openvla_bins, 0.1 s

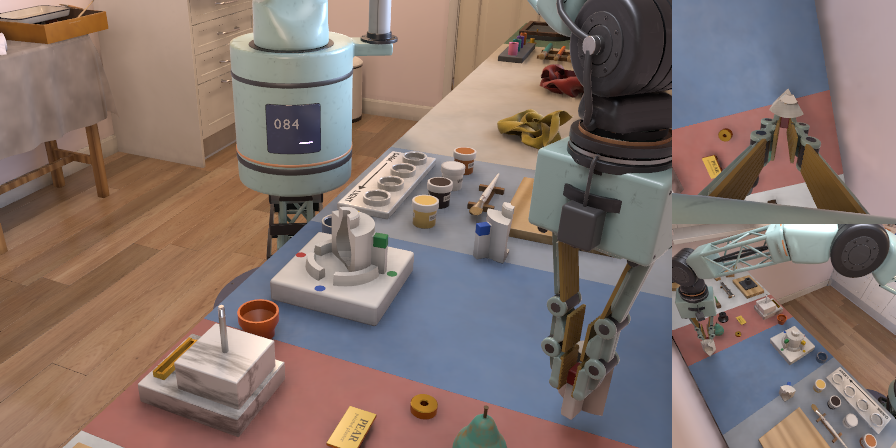R 251 153 692, 0 89 45, 68 33 -65, 13. Base. Camera 558, 0 -89 -46

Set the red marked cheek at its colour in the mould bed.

114 117 134 128 138 132 0 128 128 128
